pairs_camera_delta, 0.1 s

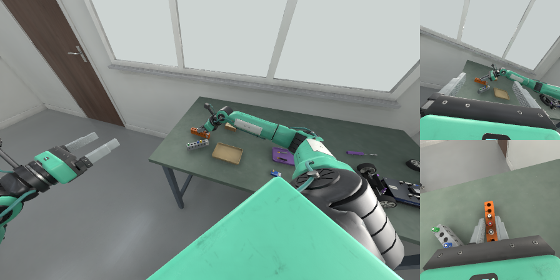R -59 -66 860, -65 30 69, 39 -65 65, 24. L -301 1 391, 49 -56 67, 86 16 -48, 110. Camera 1404, 0 -71 -70

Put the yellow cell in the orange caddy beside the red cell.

R: position x=+0 y=-6 z=-7 | L: position x=+0 y=+0 z=+0 rotation rx=+0.1 ry=+0.0 rz=+0.0
